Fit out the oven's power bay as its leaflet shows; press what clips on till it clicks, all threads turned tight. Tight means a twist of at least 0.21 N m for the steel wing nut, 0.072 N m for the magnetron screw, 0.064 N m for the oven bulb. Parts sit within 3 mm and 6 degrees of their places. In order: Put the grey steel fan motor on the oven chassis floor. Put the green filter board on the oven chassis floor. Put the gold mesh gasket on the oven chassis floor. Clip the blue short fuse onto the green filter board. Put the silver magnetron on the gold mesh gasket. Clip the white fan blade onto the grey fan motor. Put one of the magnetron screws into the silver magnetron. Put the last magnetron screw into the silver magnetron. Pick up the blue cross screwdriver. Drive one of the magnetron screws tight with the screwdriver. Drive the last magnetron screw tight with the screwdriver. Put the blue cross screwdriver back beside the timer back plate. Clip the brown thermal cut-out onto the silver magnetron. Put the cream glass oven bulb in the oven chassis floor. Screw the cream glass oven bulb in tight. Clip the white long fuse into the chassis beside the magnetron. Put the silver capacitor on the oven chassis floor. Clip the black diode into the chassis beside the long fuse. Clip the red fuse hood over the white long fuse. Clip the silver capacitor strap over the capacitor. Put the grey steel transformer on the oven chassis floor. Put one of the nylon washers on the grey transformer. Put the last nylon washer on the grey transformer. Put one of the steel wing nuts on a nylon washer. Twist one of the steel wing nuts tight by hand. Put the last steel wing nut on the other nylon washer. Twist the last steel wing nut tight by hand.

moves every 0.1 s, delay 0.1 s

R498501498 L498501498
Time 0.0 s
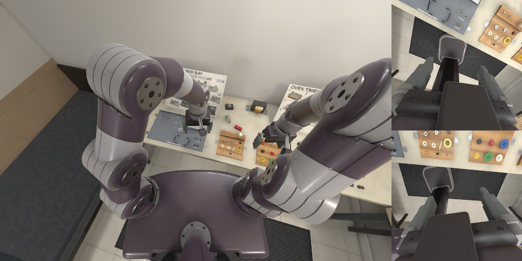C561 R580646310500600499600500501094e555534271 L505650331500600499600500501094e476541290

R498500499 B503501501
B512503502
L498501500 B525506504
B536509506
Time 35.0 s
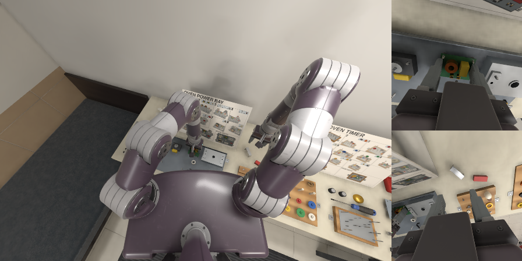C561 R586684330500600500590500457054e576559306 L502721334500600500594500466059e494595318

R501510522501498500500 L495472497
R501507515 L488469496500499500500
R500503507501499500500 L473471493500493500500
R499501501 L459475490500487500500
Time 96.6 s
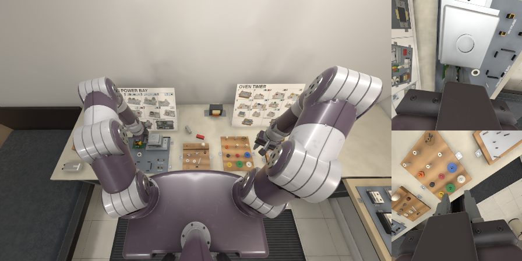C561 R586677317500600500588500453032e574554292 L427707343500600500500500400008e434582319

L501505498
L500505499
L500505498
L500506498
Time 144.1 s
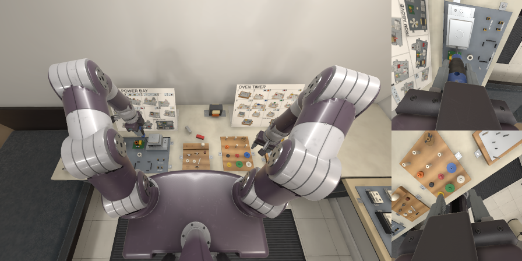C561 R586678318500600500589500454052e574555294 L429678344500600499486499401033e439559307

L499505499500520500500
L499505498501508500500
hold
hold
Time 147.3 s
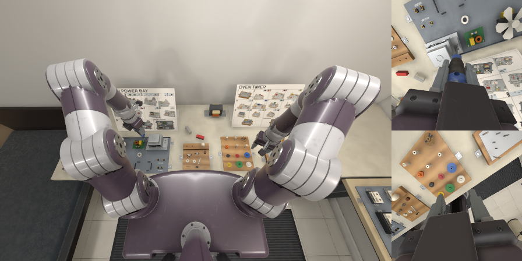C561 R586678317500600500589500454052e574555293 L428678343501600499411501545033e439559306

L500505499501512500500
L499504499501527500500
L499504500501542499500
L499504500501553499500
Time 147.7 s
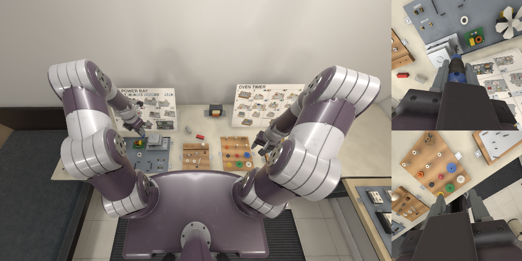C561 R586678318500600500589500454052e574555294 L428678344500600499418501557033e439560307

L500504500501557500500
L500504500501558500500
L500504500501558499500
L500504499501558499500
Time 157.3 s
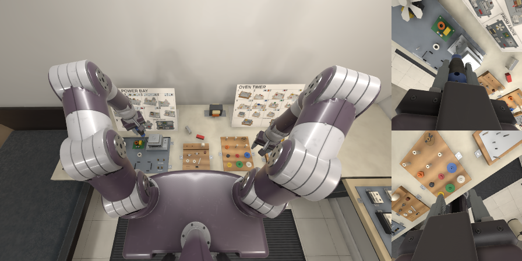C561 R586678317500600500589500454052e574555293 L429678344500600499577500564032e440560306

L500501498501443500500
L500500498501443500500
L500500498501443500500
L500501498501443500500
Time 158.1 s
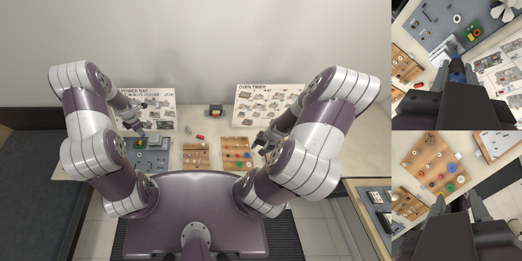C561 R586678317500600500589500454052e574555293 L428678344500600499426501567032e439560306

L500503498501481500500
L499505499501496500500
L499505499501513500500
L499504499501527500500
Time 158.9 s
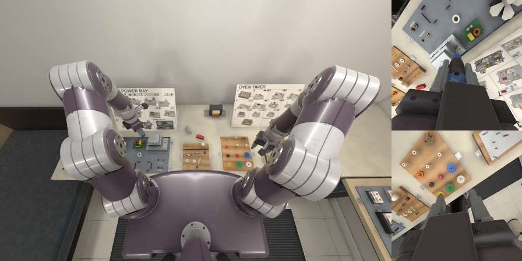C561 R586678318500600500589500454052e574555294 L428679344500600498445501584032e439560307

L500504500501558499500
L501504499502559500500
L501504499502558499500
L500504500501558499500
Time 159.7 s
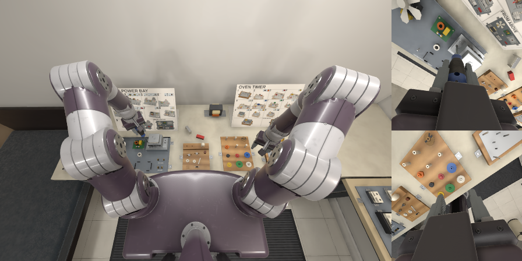C561 R586678318500600500589500454052e574555294 L429679344500600498591500542032e439561307

L501504498501559499500
L500505498501558499500
L500505498501558499500
L500505498501558499500
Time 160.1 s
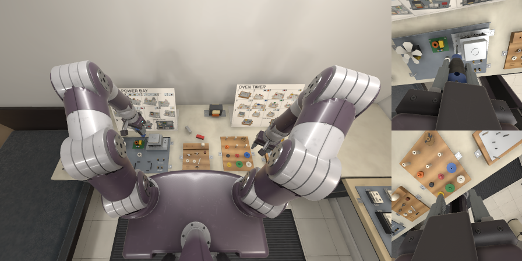C561 R586678318500600500589500454052e574555294 L429679344500600499591499458032e440560307

L500505498501558500500
L500505498501559500500
L499505498501558500500
L499505498501556500500
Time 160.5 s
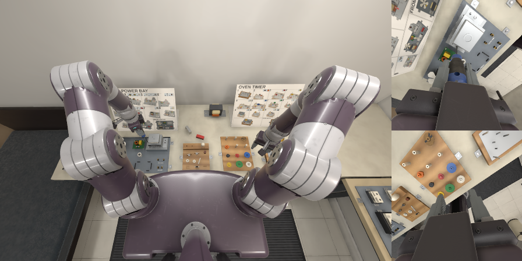C561 R586678318500600500589500454052e574555294 L429679344500600499527499404032e439560307

L499505498501548500500
L499505498501536500500
L499505498501520500500
hold
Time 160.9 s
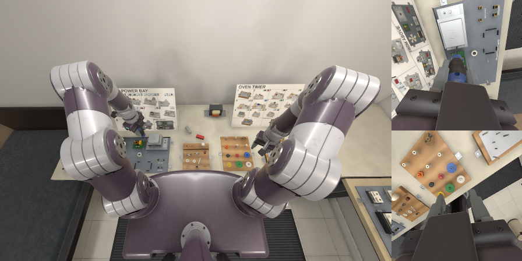C561 R586678318500600500589500454052e574555294 L429679344500600498460499409032e439560307

L499505499501502500500
hold
hold
L499502498
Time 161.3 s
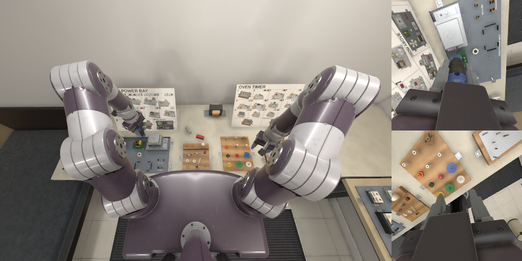C561 R586678318500600500589500454052e574555294 L429679344500600498454498411032e439560307

L499499498502499500500
L499498499501488500500
L500498499501474500500
L500499499501459501500
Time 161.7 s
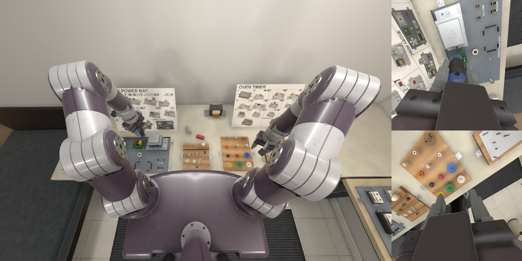C561 R586678317500600500589500454052e574555293 L429678343501600499467499406032e440560306

L500500499500449501500
L500501499500444500500
L500501499500443500500
L500501499500443500500
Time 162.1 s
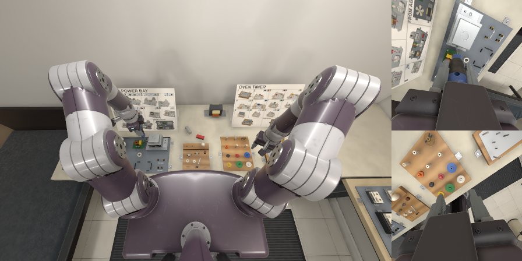C561 R586678317500600500589500454052e574555293 L429678344500600499532499405032e440560306

L500501499500443500500
L500500499500443500500
L499500499500443500500
Re500506509 L499501499500443500500e498507513
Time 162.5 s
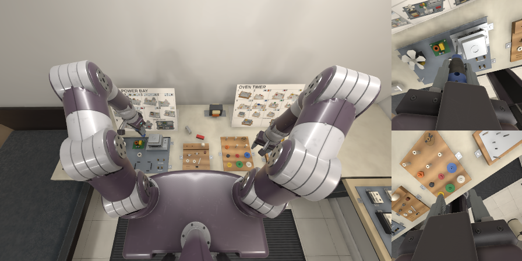C561 R586678317500600500589500454052e574555293 L429678344500600499593499462032e440560306

L499501498501443500500
L499500498501444500500
L499500499500444500500
L499501499500443500500
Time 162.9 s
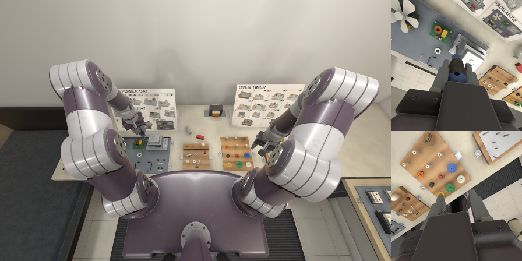C561 R586678317500600500589500454052e574555293 L429679344500600499584500555032e439560307

L500501498501443500500
L499501498501443500500
L499501498501443500500
L500501498501443500500
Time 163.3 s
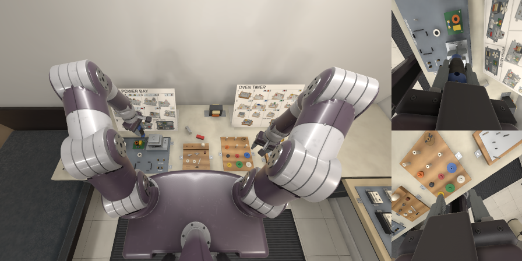C561 R586678317500600500589500454052e574555293 L428679344500600499524501597032e439560307

L500501498501443500500
L500501498501443500500
L500501498501444500500
L500501498501453500500
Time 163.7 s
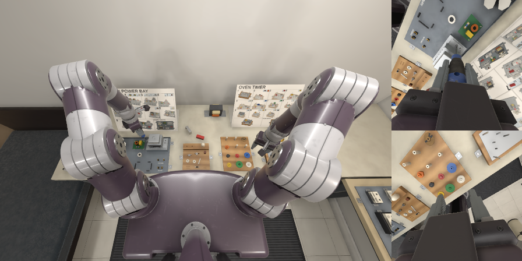C561 R586678317500600500589500454052e574555293 L428679344500600499442501581032e439560307

L500501499501466500500
L500502499501481500500
L500504499501496500500
L500505499501511500500
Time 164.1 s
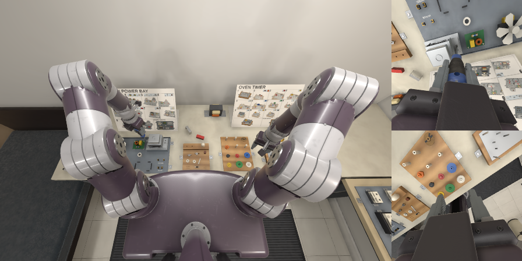C561 R586678317500600500589500454052e574555293 L428679344500600498408501540032e439561307

L499504499502524500500
L499504499502538500500
L499504500501548500500
L499504501501552500500
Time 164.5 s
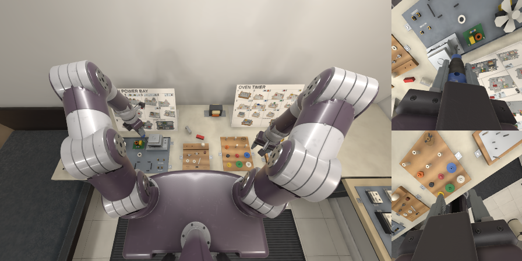C561 R586678318500600500589500454052e573555294 L428679344500600499427501568032e439561308

L500504500501553500500
L500504500502553499500
L500504500502553499500
L500504500502553499500
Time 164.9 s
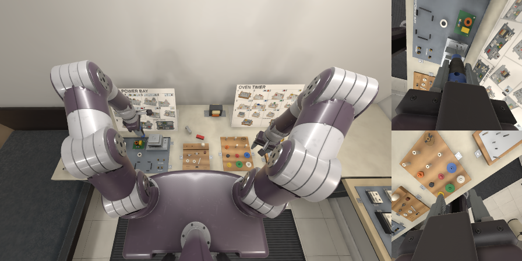C561 R586678318500600500589500454052e573555294 L428679344500600498495502600032e439561308

L501504500502553500500
L501504500501552500500
L500504499501551499500
L500504499502543499500
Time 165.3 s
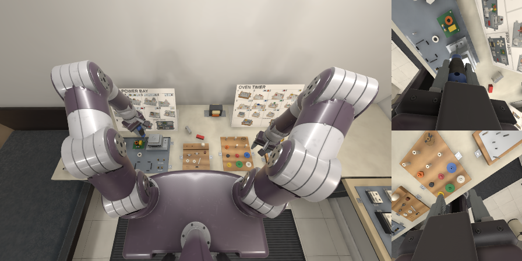C561 R586678318500600500589500454052e573555294 L428679345500600498567502574032e439561308

L500504499502533499500
L500504499501519500500
hold
hold
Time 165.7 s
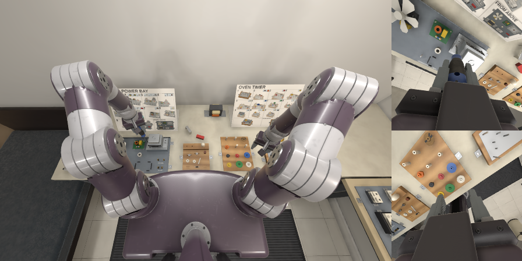C561 R586678318500600500589500454052e574555294 L429679345500600499594500535032e439561308

hold
L499504499501512499500
L500504499501523499500
L501504498501526500500
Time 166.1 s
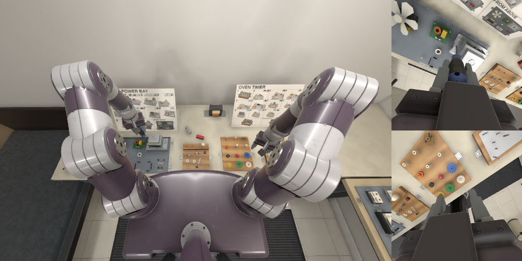C561 R586678318500600500589500454052e573555294 L428679345500600498596500528032e439561308

L501504497502527500500
L501504498501527500500
L499504498501527499500
L499504498501527499500
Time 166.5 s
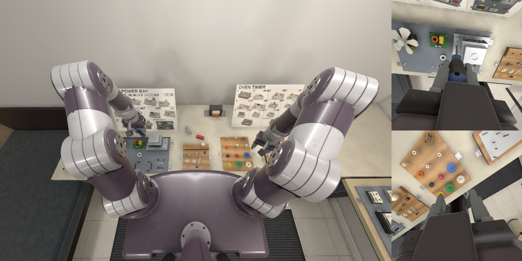C561 R586678318500600500589500454052e573555294 L429679345500600499599500489032e439561308

L500504497501527500500
L499504497501528500500
L499504499500527500500
L500501499500494500500
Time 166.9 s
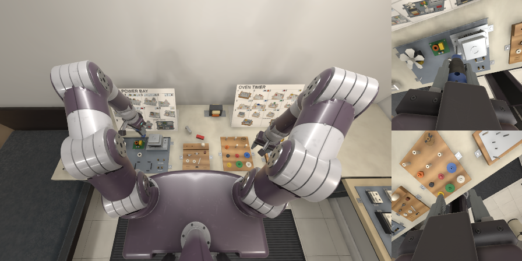C561 R586678318500600500589500454052e573555294 L429679344501600500587499451032e439561308

hold
hold
L500500497501500500500
hold
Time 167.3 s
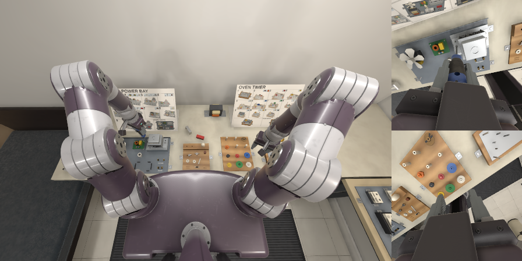C561 R586678317500600500589500454052e574555293 L429679344501600499590499456032e440561307

hold
L499498497
L500496496500496501500
L500497496500484501500
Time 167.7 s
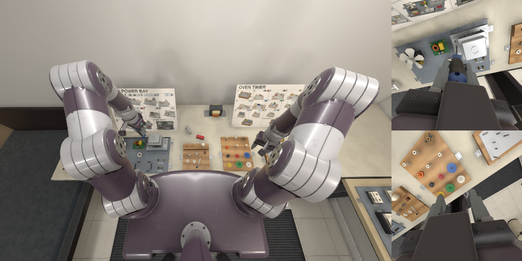C561 R586678317500600500589500454052e574555293 L429679344501600500590499456032e439560306

L500499497500470500500
L500499499500456500500
L499499500500448500500
L499500499500444500500
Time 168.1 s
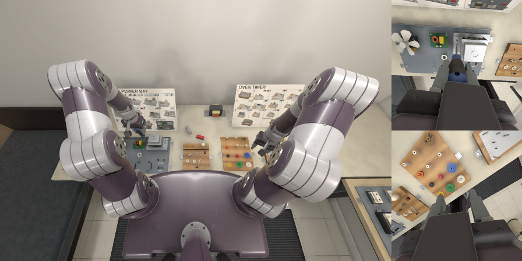C561 R586678317500600500589500454052e574555293 L429678343500600500600500498032e440559306

L499500497501443500500
L499500498501443500500
L500499498501443500500
L499499499500443500500
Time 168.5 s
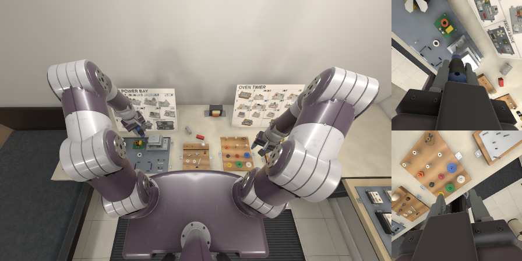C561 R586678317500600500589500454052e574555293 L429678343500600499567501574032e440559306

L499500499500443500500
L499500497501443500500
L499500497501443500500
L500499497501443500500
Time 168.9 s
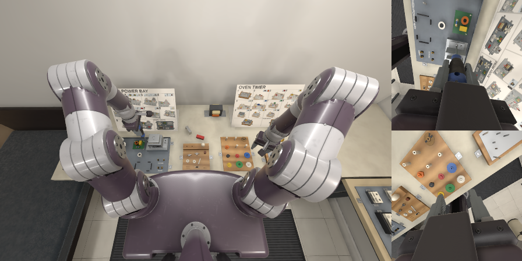C561 R586678317500600500589500454052e574555293 L428677343500600499487501599032e440559305

L500499496501446500500
L500500498500456500500
L500500498500468500500
L500500499500484500500
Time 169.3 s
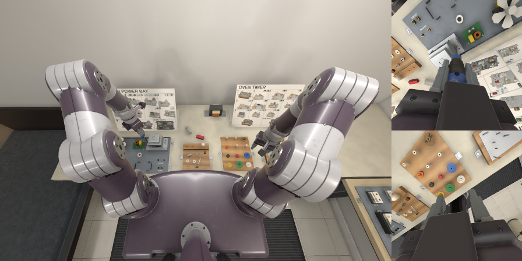C561 R586678317500600500589500454052e574555293 L428677343500600499421500562032e440559305

hold
L500500498
hold
L499501497
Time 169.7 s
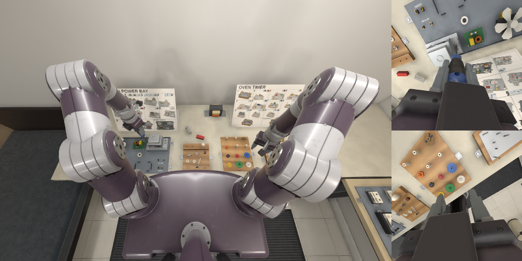C561 R586678317500600500589500454052e574555293 L428677343500600499413500550032e440559305

L499503496
L499505496500501500500
L499506497
L499506498
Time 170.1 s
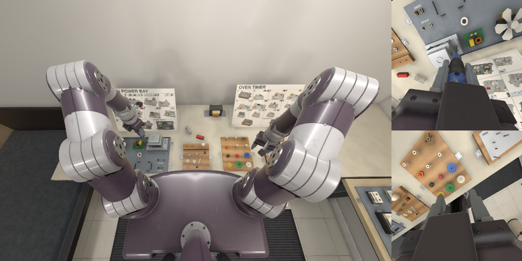C561 R586678317500600500589500454052e574555293 L428678342500600499414500551032e439559306

hold
hold
L499501497500511500500
L499501497500522500500
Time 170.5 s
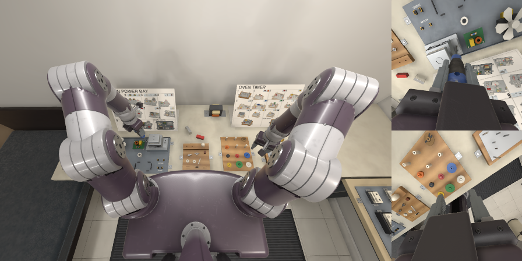C561 R586678317500600500589500454052e574555293 L428679342500600500415500553032e439560306

L498501499499526500500
L500500498500496500500
hold
hold
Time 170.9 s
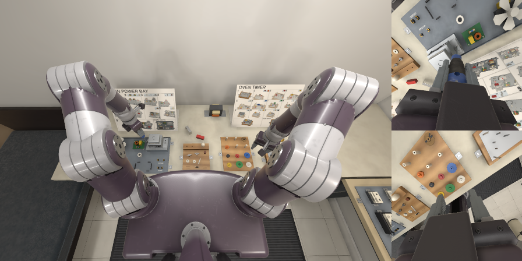C561 R586678317500600500589500454052e574555293 L428679342500600500421500561032e439560306

hold
hold
L499501499499500500500
L499502498499501500500
L499502498499509500500
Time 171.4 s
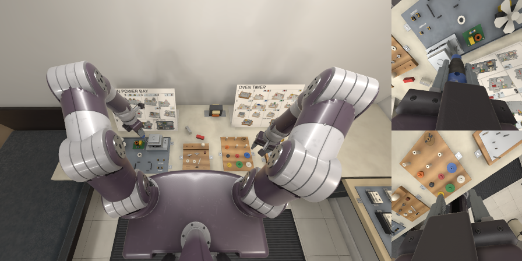C561 R586678317500600500589500454052e574555293 L428679343501600500421501561032e439560306

L498503497500515500500
L498503497500512500500
hold
hold
